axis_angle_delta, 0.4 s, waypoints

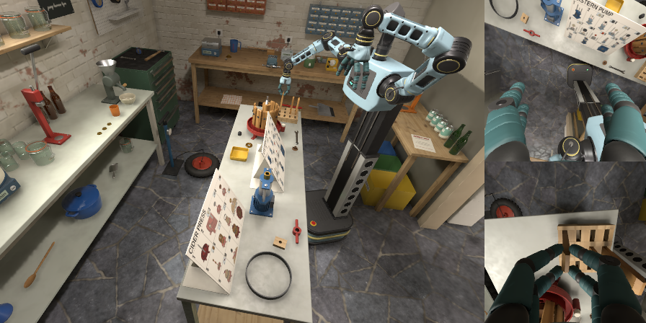R 288 -587 177, 0 0 -100, -92 40 0, 7, tips 19 -10 131, 19 13 131, -19 11 131, -19 -11 131. L 369 257 646, 0 0 -100, 0 -100 0, 112, tips 19 66 131, 19 -66 131, -19 -66 131, -19 66 131. Base. Camera 1007 1108 1022, -18 -73 -66, -98 20 6

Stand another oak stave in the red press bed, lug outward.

right position: 3.0 2.0 6.0; rotation: -0.05 0.00 -1.00 3.2; gripper: 0.0; thumb: 0.0 0.6 -0.3; index: 0.0 -1.1 -0.5; middle: 0.0 -1.1 -0.5; ring: 0.0 1.0 -0.5
left position: -0.1 0.1 0.0; rotation: -0.88 -0.48 -0.01 0.1; ring: 0.0 0.0 0.0
base: 0.0 0.0 0.0
